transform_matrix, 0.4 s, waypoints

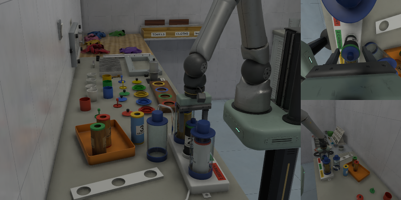R 350 207 147, -1 0 -100, 100 8 -1, 71. Base. Camera 635 1209 660, -12 -92 -37, -99 13 0
matrix: -0.082 0.997 -0.007 0.350 0.997 0.082 0.000 0.207 0.000 -0.007 -1.000 0.147; gripper: 0.071
base: 0.000 0.000 0.000

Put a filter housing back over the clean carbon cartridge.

matrix: -0.082 0.997 0.002 0.359 0.997 0.082 -0.001 0.203 -0.001 0.002 -1.000 0.211
